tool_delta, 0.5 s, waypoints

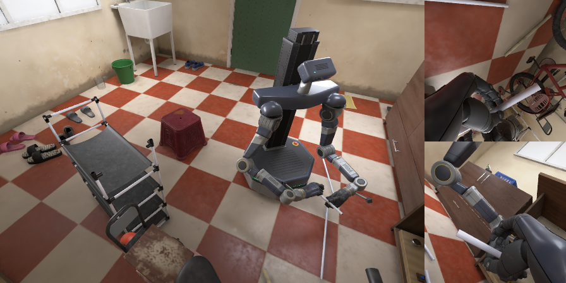R 643 1065 737, 72 68 14, 62 -72 31, 32, tips 15 23 125, 23 70 125, 6 70 125, -10 40 66, -22 39 59. L 682 1058 659, -90 -32 -29, 26 -93 25, 7, tips 15 -34 124, 24 -56 126, 6 -57 125, -10 -43 56, -22 -42 51. Base. Camera 1392, 1 67 74, 100 -1 0

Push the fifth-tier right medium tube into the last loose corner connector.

R492503457503498504501t500500500i500500500m500500500r500500499l501500499 L500500500500500500493t502480493i498510496m499507497r500500500l501501500 B500500500
